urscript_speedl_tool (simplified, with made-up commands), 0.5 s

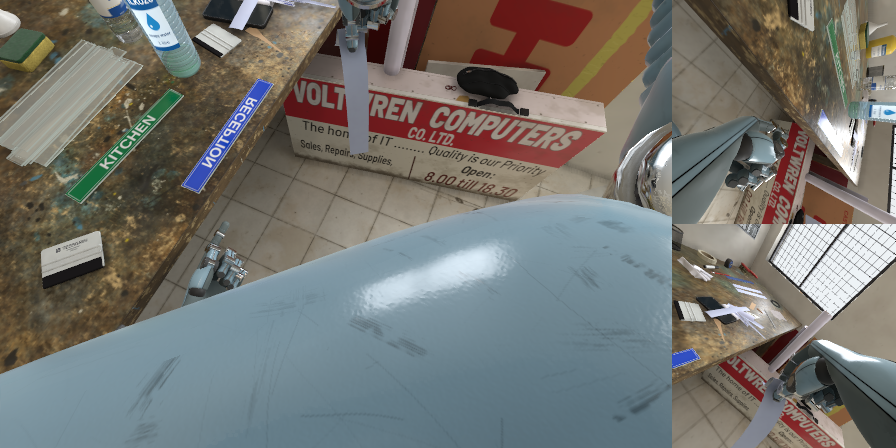R 30 314 429, -1 100 -7, 15 7 99, 0, tips 19 82 126, 21 97 127, 7 72 71, -10 65 58, -22 63 51. L -186 498 160, 56 -26 78, 37 -77 -52, 0, tips 34 -119 86, 32 -167 127, 6 -63 69, -9 -58 63, -21 -58 57. Head -20 69. Camera 1409, 0 93 36, 100 0 0

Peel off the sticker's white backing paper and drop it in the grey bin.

right: speedl(in_tool([0.157, -0.044, -0.139, -0.02, 0.01, 0.14]), a=5)
right: rq_move(255)
right: set_thumb([0.000, 0.000, 0.000])
right: set_index([0.000, 0.000, 0.000])
right: set_middle([0.000, 0.000, 0.000])
right: set_ring([0.000, 0.000, 0.000])
right: set_little([0.000, 0.000, 0.000])
left: speedl(in_tool([0.000, 0.000, 0.000, 0.00, 0.00, 0.00]), a=5)
left: rq_move(255)
left: set_thumb([0.000, 0.000, 0.000])
left: set_index([0.000, 0.000, 0.000])
left: set_middle([0.000, 0.000, 0.000])
left: set_ring([0.000, 0.000, 0.000])
left: set_little([0.000, 0.000, 0.000])
set_head([0.00, 0.00])
